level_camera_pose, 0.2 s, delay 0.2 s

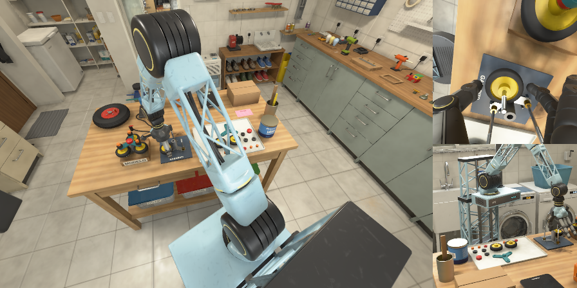R -300 768 628, 0 100 0, -49 0 87, 93, tips 0 -59 176, 30 122 160, 0 57 178, -30 122 159. Camera 1711, 0 76 65, 100 0 0
R425692407500600500451500587093t500500500i500500500m500500500r500500500

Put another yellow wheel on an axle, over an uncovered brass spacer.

R425683407500600500451500587093i500504496r500503497
